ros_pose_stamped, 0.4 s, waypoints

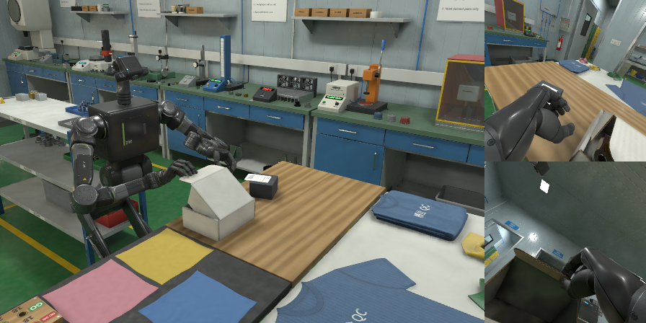R 501 -23 1010, 97 17 -17, 17 1 98, 0, tips 15 43 122, 20 57 125, 4 61 123, -13 58 121, -28 59 109. L 507 175 973, 74 -33 -59, -45 -89 -7, 24, tips 15 -27 124, 21 -67 125, 4 -66 125, -12 -67 122, -28 -69 109. Base. Camera 1637 -1045 1659, -61 71 -36, 76 65 1
right_pose: {position: {x: 0.5015, y: -0.0230, z: 1.0102}, orientation: {x: 0.499, y: 0.580, z: 0.497, w: 0.408}}
right_gripper: {position: 0.0005}
right_thumb: {thumb_x: 0.0152, thumb_y: 0.0434, thumb_z: 0.1215}
right_index: {index_x: 0.0199, index_y: 0.0570, index_z: 0.1249}
right_middle: {middle_x: 0.0041, middle_y: 0.0607, middle_z: 0.1230}
right_ring: {ring_x: -0.0129, ring_y: 0.0582, ring_z: 0.1215}
right_little: {little_x: -0.0278, little_y: 0.0588, little_z: 0.1093}
left_pose: {position: {x: 0.5070, y: 0.1755, z: 0.9725}, orientation: {x: 0.864, y: -0.223, z: 0.445, w: 0.074}}
left_gripper: {position: 0.0241}
left_thumb: {thumb_x: 0.0149, thumb_y: -0.0274, thumb_z: 0.1242}
left_index: {index_x: 0.0208, index_y: -0.0666, index_z: 0.1255}
left_middle: {middle_x: 0.0043, middle_y: -0.0664, middle_z: 0.1248}
left_ring: {ring_x: -0.0125, ring_y: -0.0667, ring_z: 0.1216}
left_little: {little_x: -0.0277, little_y: -0.0689, little_z: 0.1090}
base: {forward: 0.0000, left: 0.0000, turn_left: 0.000}

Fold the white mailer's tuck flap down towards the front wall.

right_pose: {position: {x: 0.5109, y: -0.0223, z: 1.0002}, orientation: {x: 0.469, y: 0.554, z: 0.528, w: 0.441}}
right_gripper: {position: 0.0006}
right_thumb: {thumb_x: 0.0170, thumb_y: 0.0567, thumb_z: 0.1156}
right_index: {index_x: 0.0197, index_y: 0.0440, index_z: 0.1199}
right_middle: {middle_x: 0.0041, middle_y: 0.0606, middle_z: 0.1230}
right_ring: {ring_x: -0.0126, ring_y: 0.0556, ring_z: 0.1207}
right_little: {little_x: -0.0277, little_y: 0.0588, little_z: 0.1093}
left_pose: {position: {x: 0.5078, y: 0.1750, z: 0.9722}, orientation: {x: 0.865, y: -0.218, z: 0.445, w: 0.073}}
left_gripper: {position: 0.0240}
left_thumb: {thumb_x: 0.0152, thumb_y: -0.0270, thumb_z: 0.1241}
left_index: {index_x: 0.0210, index_y: -0.0671, index_z: 0.1253}
left_middle: {middle_x: 0.0034, middle_y: -0.0661, middle_z: 0.1248}
left_ring: {ring_x: -0.0124, ring_y: -0.0659, ring_z: 0.1217}
left_little: {little_x: -0.0278, little_y: -0.0690, little_z: 0.1090}
base: {forward: 0.0001, left: -0.0001, turn_left: 0.000}
